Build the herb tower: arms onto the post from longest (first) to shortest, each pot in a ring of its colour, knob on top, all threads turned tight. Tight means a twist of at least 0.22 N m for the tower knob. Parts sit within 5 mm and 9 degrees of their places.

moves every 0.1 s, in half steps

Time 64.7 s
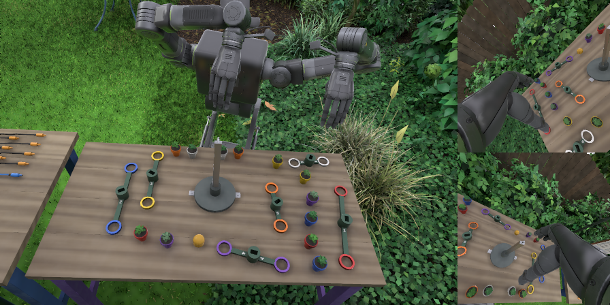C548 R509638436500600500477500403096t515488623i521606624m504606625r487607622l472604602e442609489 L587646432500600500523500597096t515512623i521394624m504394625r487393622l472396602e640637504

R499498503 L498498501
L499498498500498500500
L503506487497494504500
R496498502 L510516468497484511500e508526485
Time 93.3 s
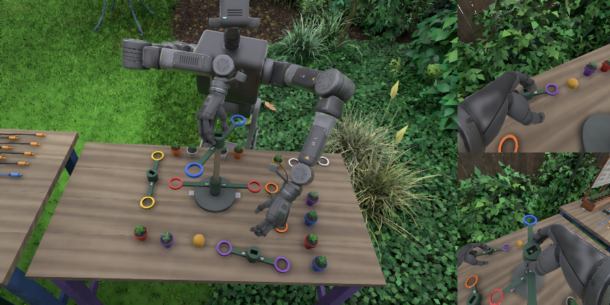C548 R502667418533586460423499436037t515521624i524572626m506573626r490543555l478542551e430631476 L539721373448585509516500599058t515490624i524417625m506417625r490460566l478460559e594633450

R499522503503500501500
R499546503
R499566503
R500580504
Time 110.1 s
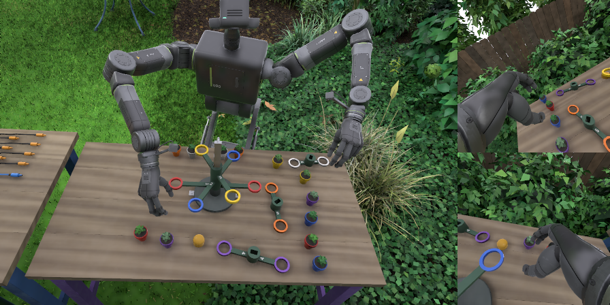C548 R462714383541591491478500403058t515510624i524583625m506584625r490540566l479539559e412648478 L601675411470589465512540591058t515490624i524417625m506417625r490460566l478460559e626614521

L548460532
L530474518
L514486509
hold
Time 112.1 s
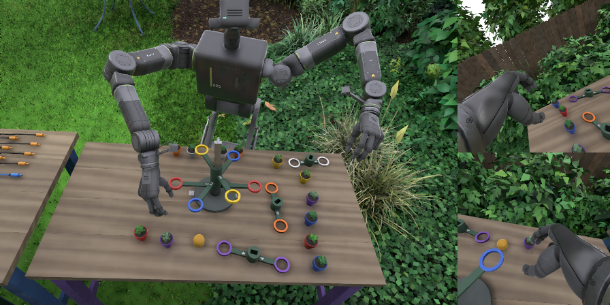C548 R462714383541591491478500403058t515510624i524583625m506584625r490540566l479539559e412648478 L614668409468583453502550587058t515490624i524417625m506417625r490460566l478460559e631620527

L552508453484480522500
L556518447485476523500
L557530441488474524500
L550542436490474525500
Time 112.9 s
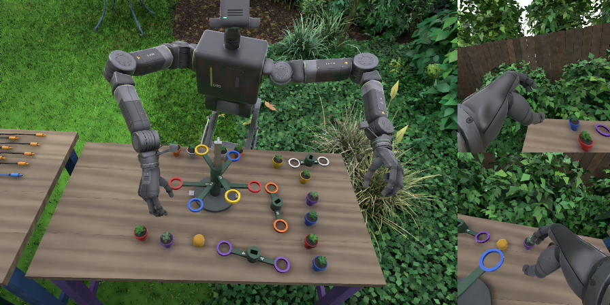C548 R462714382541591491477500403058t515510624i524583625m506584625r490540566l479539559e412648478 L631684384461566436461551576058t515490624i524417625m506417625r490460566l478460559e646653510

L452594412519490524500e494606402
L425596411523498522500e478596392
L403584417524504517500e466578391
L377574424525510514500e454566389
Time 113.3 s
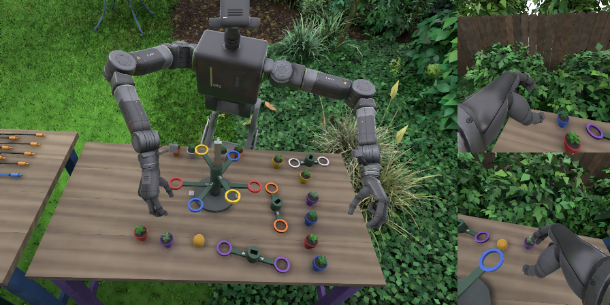C548 R462714382541591491477500403058t515510624i524583625m506584625r490540566l479539559e412648478 L618703367452568444452533581058t515490624i524417625m506417625r490460566l478460559e643671491

L359560431526516511500e444550392
L346548442525522510500e437540395
L338534453523526506500e431528401
L338520464520528503500e428518409
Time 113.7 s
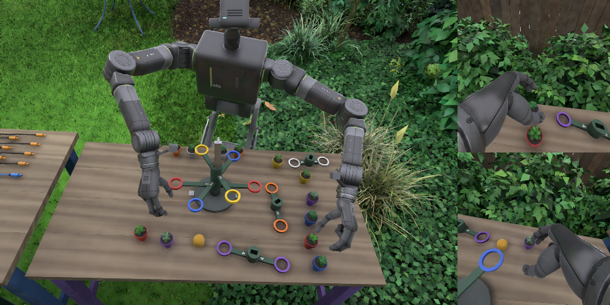C548 R461714382541591491477500403058t515510624i524583625m506584625r490540566l479539559e412648478 L589714355441572464462516591058t515490624i524417625m506417625r490460566l478460559e632679471

L339506475519530502500e426506417
L350498488515530499500e428498425
L362490495512530498500e429496437
L375486502510528497500e434492446
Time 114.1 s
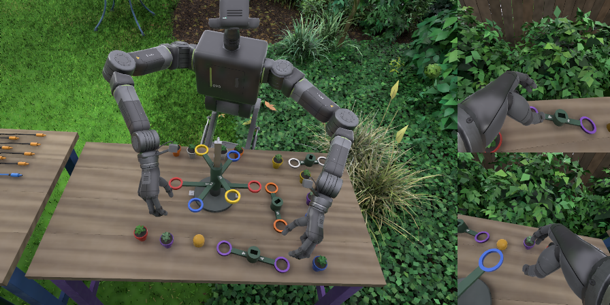C548 R461714382541591491478500403058t515510624i524583625m506584625r490540566l479539559e412648479 L560715352436575484482505598058t515490624i524417625m506417625r490460566l478460559e618680456

L393484506508524498500e443490455
L412484507505520497500e452490464
L432486508504516498500e461492473
L454486508502510499500
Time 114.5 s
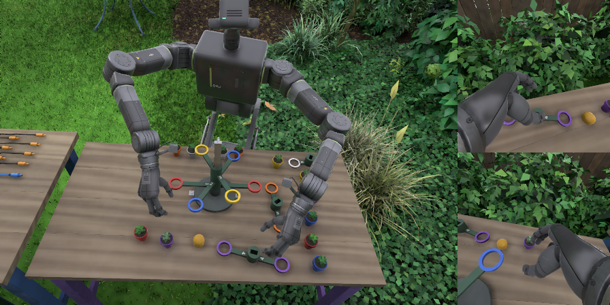C548 R461714382541591491478500403058t515510624i524583625m506584625r490540566l479539559e412648478 L542712353436576497496501600058t515490624i524417625m506417625r490460566l478460559e609678449

L474490507502506499500
hold
L496496502
hold
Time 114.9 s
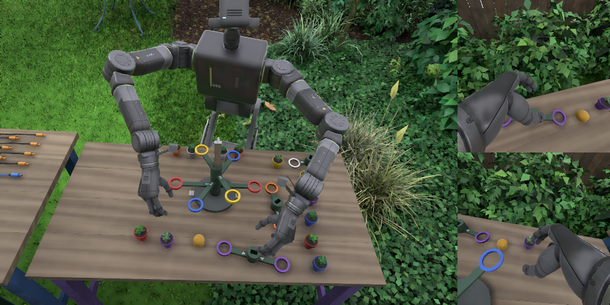C548 R462714382541591491477500403058t515510624i524583625m506584625r490540566l479539559e412648478 L539712353436577499499500600058t515490624i524417625m506417625r490460566l478460559e607677448

hold
R489488497 L497512504500500496500
R477478487 L497530504498500492500
R461466477 L497550504500500487500
R453458470 L496562502500500482500
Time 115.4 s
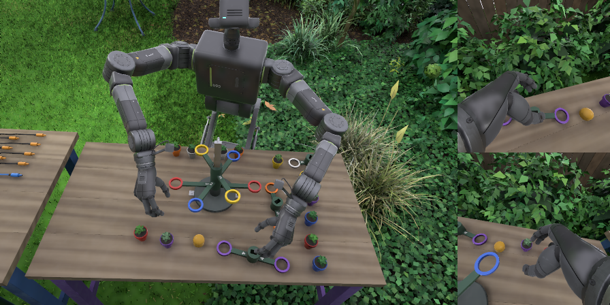C548 R459712381541591491478500403058t515510624i524583625m506584625r490540566l479539559e411649479 L539716353438579499499500600058t515490624i524417625m506417625r490460566l478460559e606678448

R450454468 L496566502500500482500
R453456470 L496564502500500487500
R460464475 L499552503e487514496
R471472483 L499538503
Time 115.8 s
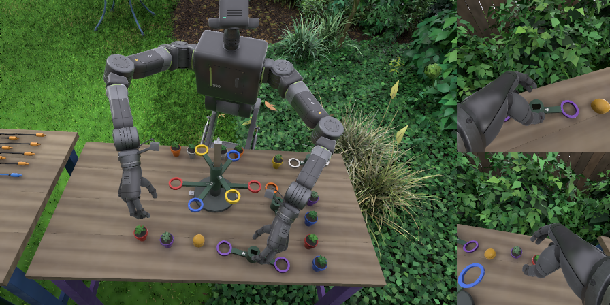C548 R449703374541591491478500403058t515510624i524583625m506584625r490540566l479539559e411651478 L538730353447585500499500600058t515490624i524417625m506417625r490460566l478460559e603682447

R485484492
L499506503499500498500
R499496503
hold
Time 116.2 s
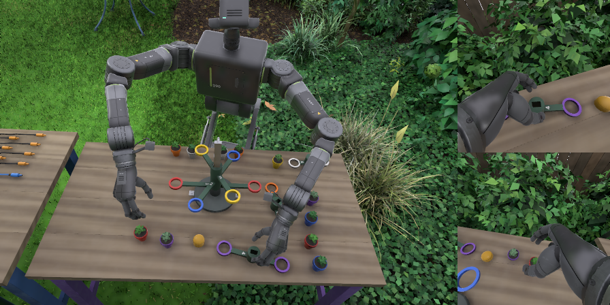C548 R447701372541591491478500403058t515510624i524583625m506584625r490540566l479539559e412652477 L539733353447585499499500600058t515490624i524417625m506417625r490460566l478460559e603682447

hold
L499516503t500498500i499502500m500501500
L499536503t500490499i499505500m500505499r500500499l501500499
L500546504t500497500i500502500m500501500r500500501l501501500
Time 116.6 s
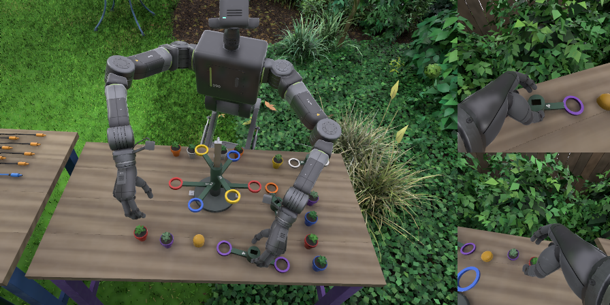C548 R447701372541591491477500403058t515510624i524583625m506584625r490540566l479539559e412652477 L539737353447585499499500600050t515485624i523420625m506419625r490460565l479460559e603684447

L499536503t501490499i500506500m500506499r500500499l500500499
L499520503t500503500i500499500m500499500r500500501l500500501
Lm500499500
R499498503
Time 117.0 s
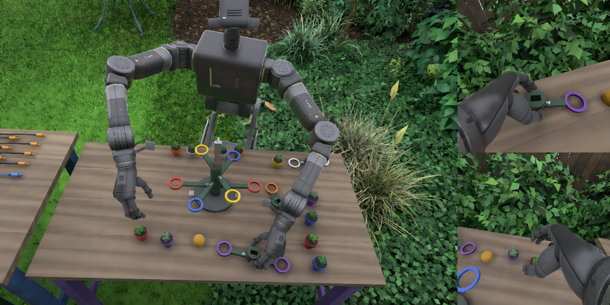C548 R447701372541591491477500403058t515510624i524583625m506584625r490540566l479539559e412652477 L539741353447585499499500600051t515486624i523420625m506419625r490460566l479461560e602687447

hold
hold
L499498503t500495500i500505500m500505500
hold
Lt500495500i500505500m500505500
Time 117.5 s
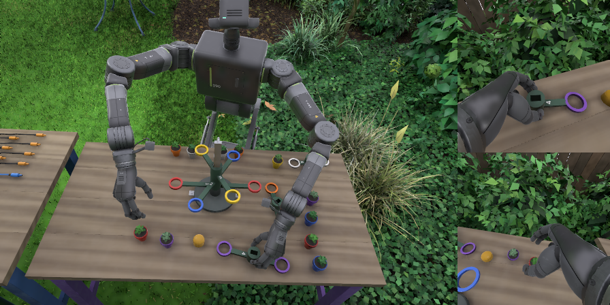C548 R447701372541591491477500403058t515510624i524583625m506584625r490540566l479539559e412652477 L539741353447585499499500600044t515483624i523424625m506424625r490460567l479461560e601687447

L499498503t500496500i500504500m500504500
Lt500497500i500504500m500504500
Lt500501500i500504500m500499500
Lt500497500i500501500m500501500r500500499
Lt501487498i500504499m500505499r500500497l500500498
Lt502478495i499508498m500510497
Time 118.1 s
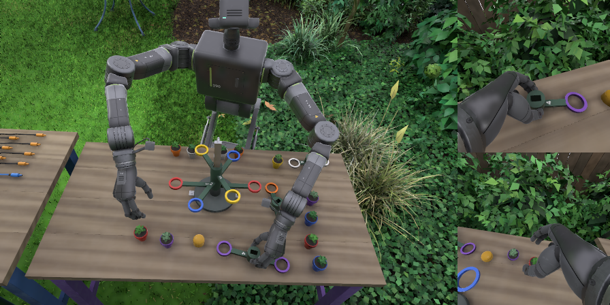C548 R447701372541591491477500403058t515510624i524583625m506584625r490540566l479539559e412652477 L539741353447585499499500600039t515480624i524427625m506426625r490460565l479461559e601687447

L499494503t501481496r500500497l501500497
L499476503t501481496i499510498m500510497r500500497
L498454505r500500497l501499498
L489428519498496501500r500500497l500500498
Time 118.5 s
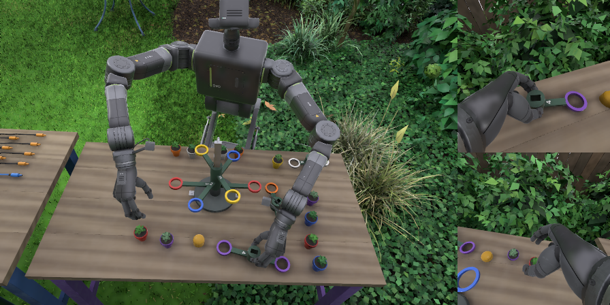C548 R447702372541591491478500403058t515510624i524583625m506584625r490540566l479539559e412652477 L539738353447585499499500600037t515479624i524428625m506427625r490460562l479460556e602685447

L481416537500494500500r500500497l500500498e531454509
L471406553500494500500t502479495i499510498m500511497l500500498e535450511
L467402562501494502500t502478494i499511498r500499497l500499498e531454513
L463402568501494502500l500499498e527460513
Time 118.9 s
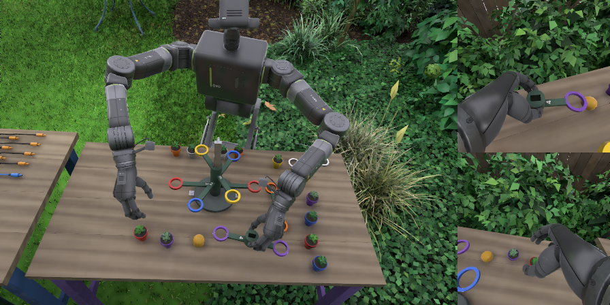C548 R447701372541591491478500403058t515510624i524583625m506584625r490540566l479539559e412652477 L534722362447585497495500600037t515479624i524428625m507427625r490460558l479460553e609677449

L463404568500492500500l500499498e522462511
L463406568500492500500i498511498m499512497r499499499e515464508
L463404568500492500500e505464502
L463404568502492499500e500462500
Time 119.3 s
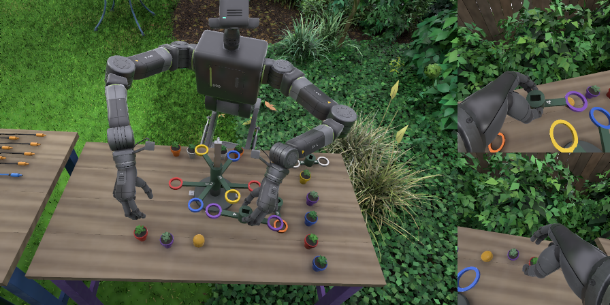C548 R447702372541591491478500403058t515510624i524583625m506584625r490540566l479539559e412652477 L527704374447585494489501599036t515479624i524428625m506427625r490459557l478459551e613669451

L461404569502492499500r500498499l500499499e494460496
L461406569500492500500e491460496
L463408568500492500500e485460492
L463408568500492500500e479458490
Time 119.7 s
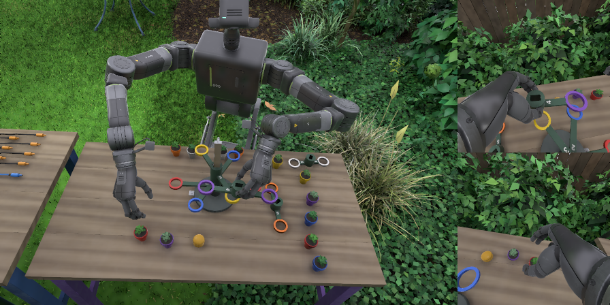C548 R447701372541591491478500403058t515510624i524583625m506584625r490540566l479539559e412652477 L520687387448585490483501599036t515479624i524428625m506427625r490457556l478458551e612662451

L462406571503492501500e472450490
L461406572501492502500
L462408574500494500500
L460412575500494500500
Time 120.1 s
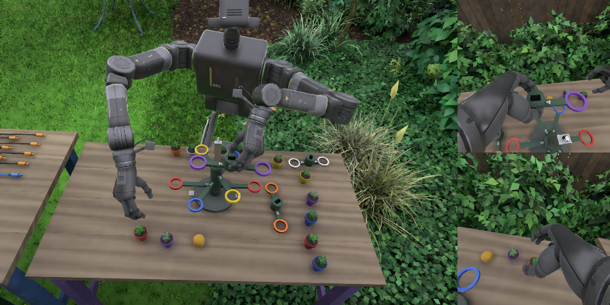C548 R447701372541591491478500403058t515510624i524583625m506584625r490540566l479539559e412652477 L513669400448584488478500597036t515479624i524428625m506427625r490457556l478458551e607652449

L460416575502494499500
L460426575502494499500
L463442568500496500500e459448499
L472472555
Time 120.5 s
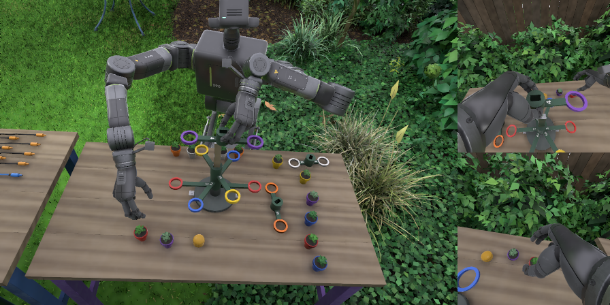C548 R447702372541591491478500403058t515510624i524583625m506584625r490540566l479539559e412652477 L506655413449585486474500597036t515479624i524428625m506427625r490457556l478458551e598642448

L481500537500498500500
L491512518
hold
hold
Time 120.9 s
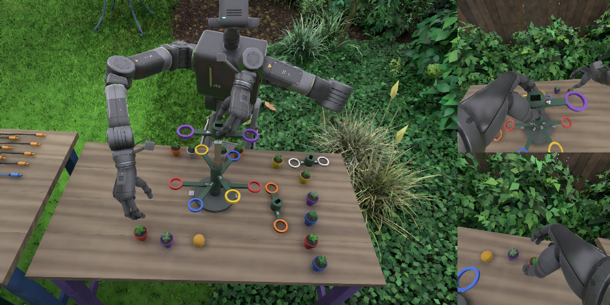C548 R447702372541591491477500403058t515510624i524583625m506584625r490540566l479539559e412652477 L503656418449585486473500596036t515479624i524428625m506427625r490457556l478458551e596640447

hold
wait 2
L503498501
hold
hold
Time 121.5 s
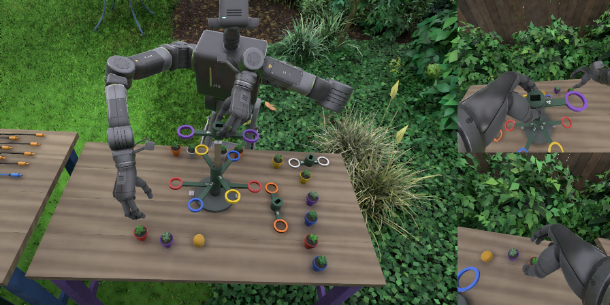C548 R447701372541591491477500403058t515510624i524583625m506584625r490540566l479539559e412652477 L503656418449585486473500596036t515479624i524428625m506427625r490457556l478458551e596640447

hold
L500508504498502496500
L498518505498504492500
L500532504
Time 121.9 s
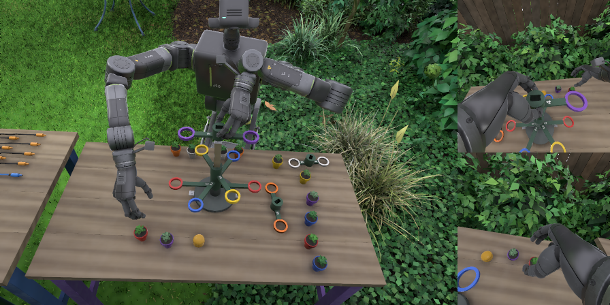C548 R447701372541591491477500403058t515510624i524583625m506584625r490540566l479539559e412652477 L503658418451586486475502597036t515479624i524428625m506427625r490457556l478458551e596641447

L499536503
L501534502
L501526502
L502520504
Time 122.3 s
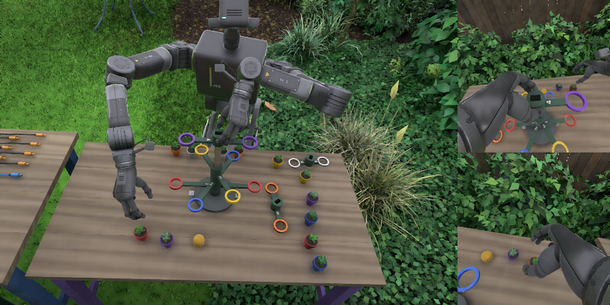C548 R447702372541591491477500403058t515510624i524583625m506584625r490540566l479539559e412652477 L503665418452586486475502597036t515479624i524428625m506427625r490457556l478458551e597644446

L500514504
L499508503
hold
hold
hold
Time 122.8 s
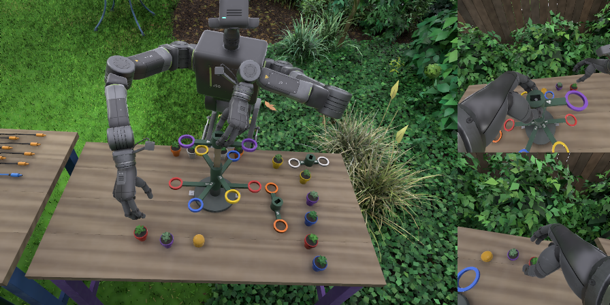C548 R447701372541591491477500403058t515510624i524583625m506584625r490540566l479539559e412652477 L503667418452586486475502597036t515479624i524428625m506427625r490457556l478458551e597645446

L499512503501500497500
L499530503502500495500
L499552503504500494500e497514495
L499566503t501479495
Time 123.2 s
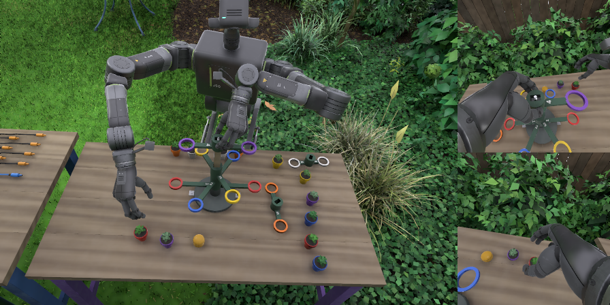C548 R447701372541591491477500403058t515510624i524583625m506584625r490540566l479539559e412652477 L503672418454588487475501597036t515478624i524428625m506427625r490457556l478458551e596646445

L499576503
L502580504
L502576504
L502564504
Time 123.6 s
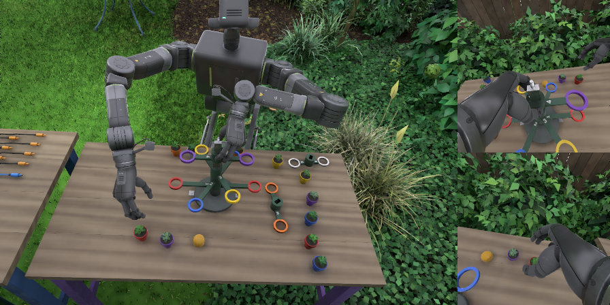C548 R447702372541591491477500403058t515510624i524583625m506584625r490540566l479539559e412652477 L503687418454588487475501597036t515479624i524428625m506427625r490457556l478458551e597654444

L499548503
L499532503e504512498
hold
L500502504
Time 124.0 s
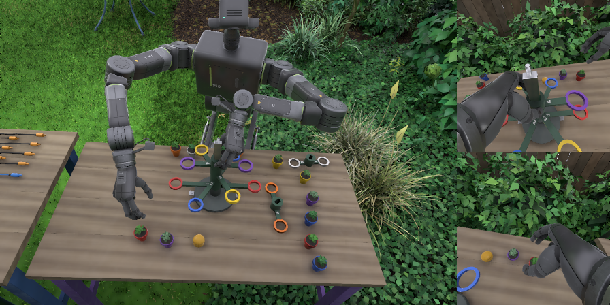C548 R447701372541591491477500403058t515510624i524583625m506584625r490540566l479539559e412652477 L503695418454588487475501597036t515479624i524428625m506427625r490457556l478458551e597657443

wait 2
L501498502t500489498i499506499m500506498
L501500502t500501500i500501500m500501500
Li500499500m500499500
Lt500501500i500498500m500498500
Lt500501500i500498500m500498500
Lt500503500i500498500m500498500
Lt500508500i500493500m500493500r500502504l500502503
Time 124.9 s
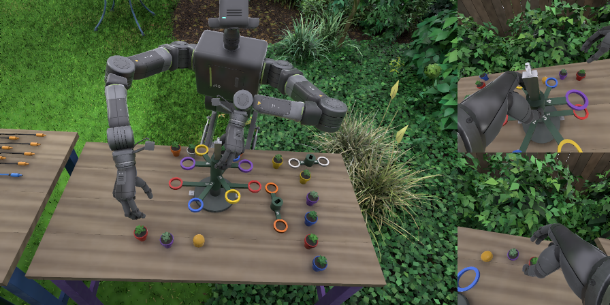C548 R447701372541591491477500403058t515510624i524583625m506584625r490540566l479539559e412652477 L503695418454588487475501597044t515482624i524424626m506423626r490457556l478458551e598657443

Lt500508500i500492500m500493500r500501503l500501503
Lr500502507l501502506
Li500498500r500501505l501501504
L509490504r500500504l500500503
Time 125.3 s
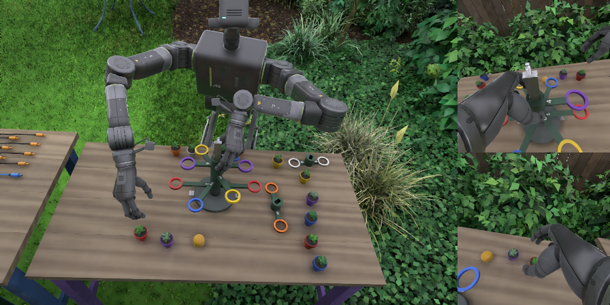C548 R447701372541591491477500403058t515510624i524583625m506584625r490540566l479539559e412652477 L503695418454588487475501597057t515489624i524417626m506417626r490459563l478460556e598657443

L523478510r500500502l500500502
L548464516r500500502
L575456522
L596464520r500501501l501500501
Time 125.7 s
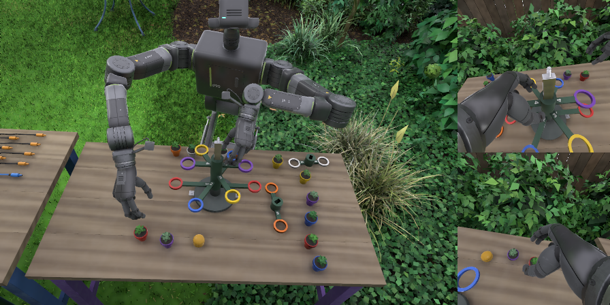C548 R447701372541591491478500403058t515510624i524583625m506584625r490540566l479539559e412652477 L513689421454588487475501597058t515489624i524417626m506417626r490459565l478460558e605656448

L612484512499496503500
L614512499498492505500r500500501e611528585
L612538485497488508500l500501501e604536593
L603556476498486510500
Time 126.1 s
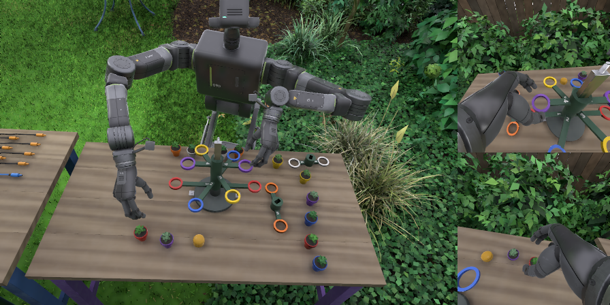C548 R447701372541591491478500403058t515510624i524583625m506584625r490540566l479539559e412652477 L535692420451586483469501595058t515489624i524417626m506417626r490460566l479461560e626660463

L594570469498484510500
L588576466497482511500
L583582464495482512500
L578586464495482512500
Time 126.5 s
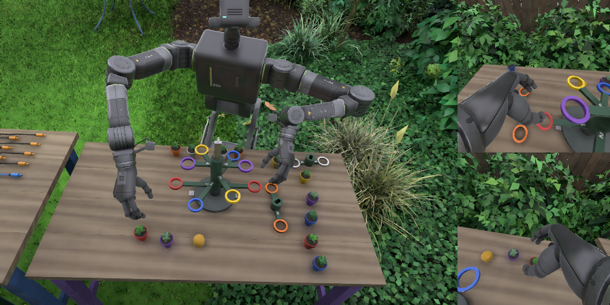C548 R447702372541591491478500403058t515510624i524583625m506584625r490540566l479539559e412652477 L552707413447581476459500591058t515489624i524417626m506417626r490460566l479461560e638668479

L573590467495484512500
L564590471496484509500
L552592478496486509500
L535580484496490506500
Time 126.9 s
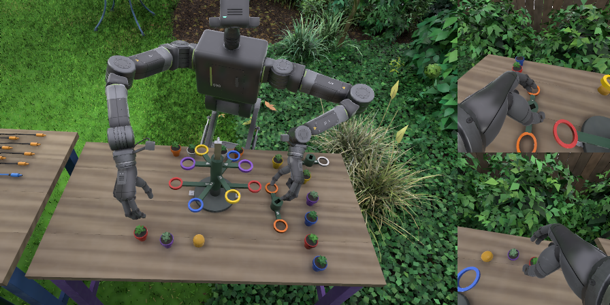C548 R447701372541591491477500403058t515510624i524583625m506584625r490540566l479539559e412652477 L563725407445577469450500587058t515489624i524417626m506417626r490460566l479461560e641671487

L519566493
L506540499
L501520502
hold
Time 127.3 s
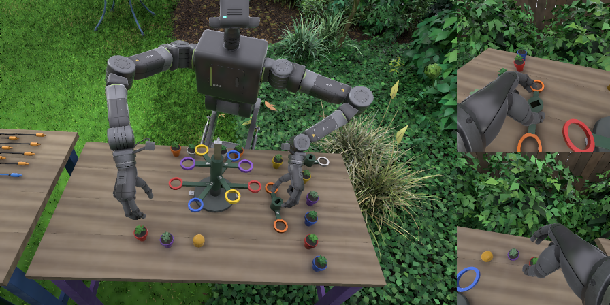C548 R447702372541591491477500403058t515510624i524583625m506584625r490540566l479539559e412652477 L565733406444576467449500586058t515489624i524417626m506417626r490460566l479461560e641673486

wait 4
L498494501
hold
hold
hold
